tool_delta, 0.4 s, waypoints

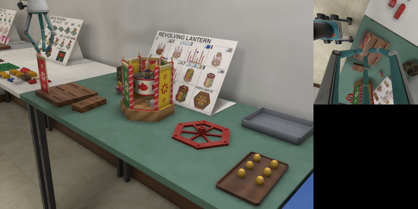R -469 239 1236, 0 100 0, 74 0 67, 21, tips 0 -17 200, 15 8 200, -15 8 199. Base. Camera 448, 0 36 93, 100 -1 0

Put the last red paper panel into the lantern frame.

R511495505500500496499t500499500i500500500m500500500 B500500500
